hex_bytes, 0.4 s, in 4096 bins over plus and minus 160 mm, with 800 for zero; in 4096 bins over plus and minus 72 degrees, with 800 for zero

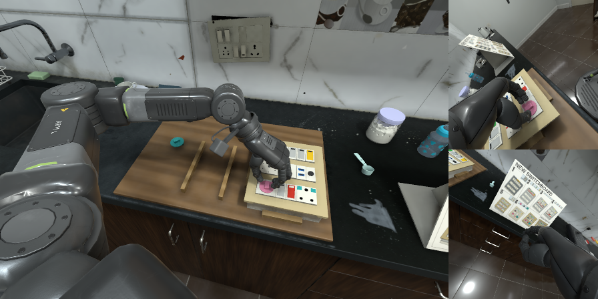R 555 319 -114, 0 100 0, 38 0 92, 0, tips 33 78 95, 28 110 121, 5 40 64, -10 38 59, -22 38 55. L 100 446 327, 2 100 0, -93 2 37, 21, tips 15 -30 124, 23 -66 125, 7 -65 125, -10 -43 58, -22 -41 51. Base. Head 38 44. Camera 540, -1 72 70, 100 2 0

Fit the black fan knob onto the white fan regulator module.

800800800800800800FFF80080080080080080080080080080080080080080080064AA797607FD80A722BCE80080080080C80C7F680080080080181483180881683B800800800800800
